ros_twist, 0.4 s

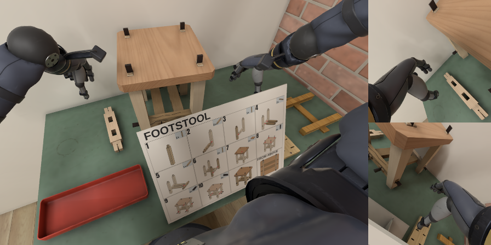R 388 -446 194, 0 0 -100, 100 0 0, 96, tips 15 -12 123, 21 106 124, 4 106 125, -13 107 122, -28 104 102. L 631 -4 220, 10 7 -99, -93 35 -7, 60, tips 15 -10 124, 24 -84 125, 6 -85 125, -10 -40 66, -22 -39 60. Base. Head -32 52. Camera 114 -40 574, 52 -32 -79, -53 -85 0

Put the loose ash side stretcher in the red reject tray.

right_twist: {linear: {x: 0.000, y: 0.000, z: 0.000}, angular: {x: 0.00, y: 0.00, z: 0.00}}
right_gripper: {position: 0.096}
right_thumb: {thumb_x: 0.000, thumb_y: 0.000, thumb_z: 0.000}
right_index: {index_x: 0.000, index_y: 0.000, index_z: 0.000}
right_middle: {middle_x: 0.000, middle_y: 0.000, middle_z: 0.000}
right_ring: {ring_x: 0.000, ring_y: 0.000, ring_z: 0.000}
right_little: {little_x: 0.000, little_y: 0.000, little_z: 0.000}
left_twist: {linear: {x: 0.014, y: -0.009, z: -0.072}, angular: {x: 0.13, y: -0.16, z: -0.64}}
left_gripper: {position: 0.052}
left_thumb: {thumb_x: 0.000, thumb_y: -0.004, thumb_z: 0.000}
left_index: {index_x: 0.000, index_y: 0.001, index_z: 0.000}
left_middle: {middle_x: 0.000, middle_y: 0.007, middle_z: 0.000}
left_ring: {ring_x: 0.000, ring_y: 0.003, ring_z: 0.000}
left_little: {little_x: 0.001, little_y: 0.000, little_z: -0.001}
cmd_vel: {linear: {x: 0.000, y: 0.000}, angular: {z: 0.000}}
head: {pan: 0.00, tilt: 0.00}
